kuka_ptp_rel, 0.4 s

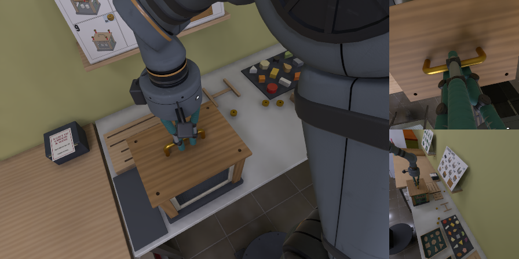R joints -62 51 17 108 -18 67 -37, 446 207 249, -3 0 -100, 51 -86 -1, 19. Torso joints 856. Base. Camera 192 273 670, 53 -19 -82, -46 -89 -9

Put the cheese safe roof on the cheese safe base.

PTP_REL {A1 -0.12, A2 0.01, A3 2.00, A4 0.38, A5 0.73, A6 -2.43, A7 0.87}
GRIP(1.5)
